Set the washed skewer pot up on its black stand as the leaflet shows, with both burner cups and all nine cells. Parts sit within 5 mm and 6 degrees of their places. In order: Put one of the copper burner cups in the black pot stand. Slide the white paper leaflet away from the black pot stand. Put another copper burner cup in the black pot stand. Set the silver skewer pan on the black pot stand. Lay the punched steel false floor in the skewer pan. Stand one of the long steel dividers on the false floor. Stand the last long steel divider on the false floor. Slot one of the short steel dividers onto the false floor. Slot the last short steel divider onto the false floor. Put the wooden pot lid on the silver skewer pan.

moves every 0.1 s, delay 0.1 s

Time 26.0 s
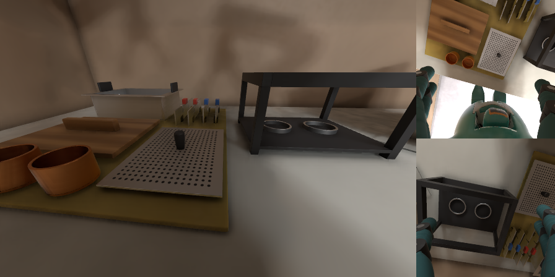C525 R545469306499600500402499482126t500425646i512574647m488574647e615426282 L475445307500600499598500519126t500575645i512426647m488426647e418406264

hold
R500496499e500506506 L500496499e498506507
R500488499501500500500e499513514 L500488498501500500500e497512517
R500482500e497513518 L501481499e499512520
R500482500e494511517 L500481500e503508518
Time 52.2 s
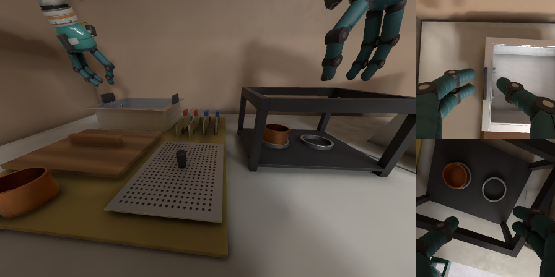C526 R564500318499600504595500531071t500455646i512543647m488544647e626450275 L413508372504591542599500490028t500523645i512478646m488478646e399456274

R517501493498518499500
R517501494498518500500
R517501494498518500500
R516501495498516500500
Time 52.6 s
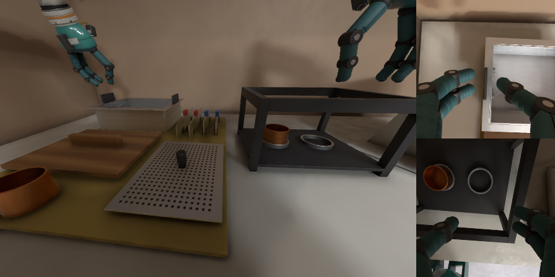C526 R571500315500600501600500504071t500455646i512543647m488544647e629447268 L413508372504591542599500490028t500523645i512478646m488478646e399456274

R514501496499510500500
R513500498500504500500
R513500499500501500500
R513500499
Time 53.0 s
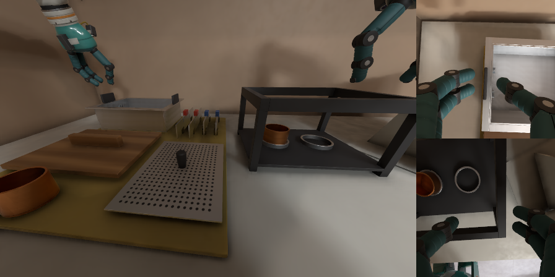C526 R578500313500600500600500491071t500455646i512543647m488544647e632445262 L413508372504591542599500490028t500523645i512478646m488478646e399456274

R514500499
R514500499
R514500499i500501500
R513500499
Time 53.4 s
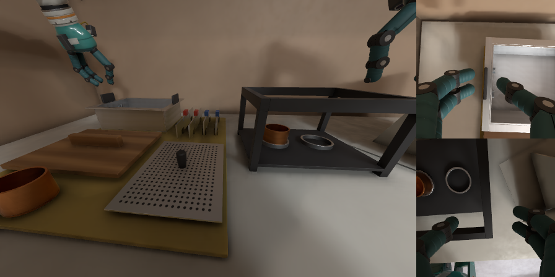C526 R583500313500600500600500491071t500455646i512543647m488544647e633442257 L413508372504591542599500490028t500523645i512478646m488478646e399456274

R512500499
R510500500
hold
hold
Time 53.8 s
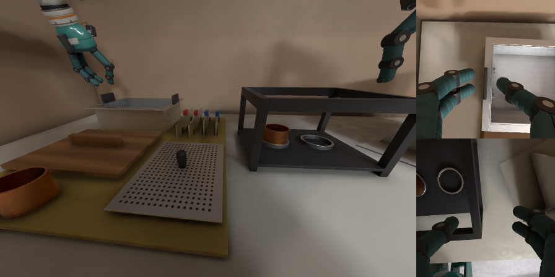C526 R588500313500600500600500491071t500455646i512544647m488544647e634440253 L413508372504591542599500490028t500523645i512478646m488478646e399456274

R500500500i500501500
hold
R497500499
R489500498500499500500
R477500496501498500500
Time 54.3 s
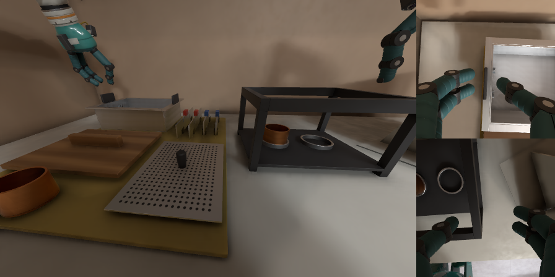C526 R587500312500600500600500491072t500455646i512544647m488544647e634440253 L413507372504591542599500490028t500523645i512478646m488478646e399456274

R464500493501496500500
R454500491501495500500
R449500491502495500500e487513537
R447500491502495500500e482514542
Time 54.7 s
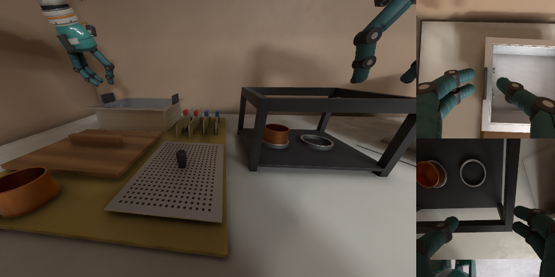C526 R571500309500600502600500498072t500455646i512544647m488544647e632445262 L413508372504591542599500490028t500523645i512478646m488478646e399456274

R446500490502494500500
R446501489501494500500
R447500490502494501500
R447500490502494501500
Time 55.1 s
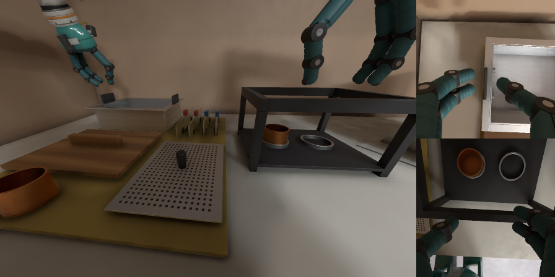C526 R547501305500600505600499506072t500455646i512544647m488544647e621452282 L413508372504591542599500490028t500523645i512478646m488478646e399456274

R447500490501495501500e452507540
R447500491501495500500e449503536
R447500490502494500500
R447500490502494501500
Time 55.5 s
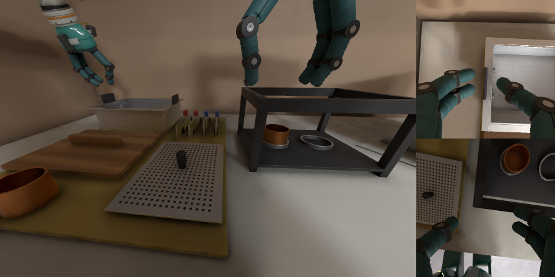C526 R524501300500600507599499514072t500455646i512544647m488544647e600455300 L413508372504591542599500490028t500523645i512478646m488478646e399456274

R447500490502495501500
R447501490502495501500
R447504490502494501500
R447506490502494501500
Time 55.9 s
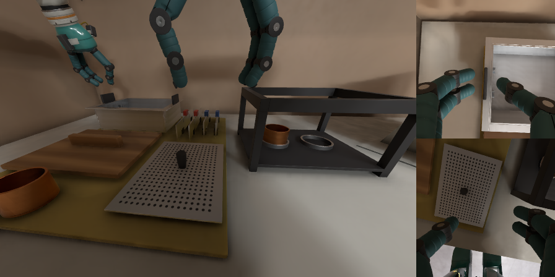C526 R500501296498600510597499522072t500455646i512544647m488544647e575456309 L413508372504591542599500490028t500523645i512478646m488478646e399456274

R447508490502494501500
R448510490501494502500
R449513490501494502500
R449514490502495501500
